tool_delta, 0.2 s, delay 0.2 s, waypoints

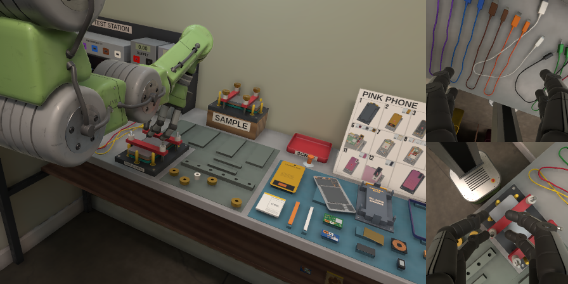R -114 387 769, -35 93 -16, -42 0 91, 25, tips 18 -20 147, 18 20 146, -18 20 147, -18 -20 146. L -528 352 1073, 0 100 0, 100 0 -5, 126, tips 18 74 147, 18 -74 147, -18 -74 147, -18 74 147. Base. Camera 498, 5 46 88, 99 -11 0

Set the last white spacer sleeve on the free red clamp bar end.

R432426494539500405500i500500500m500499499r500500500 L500500500500500500500 B500500500
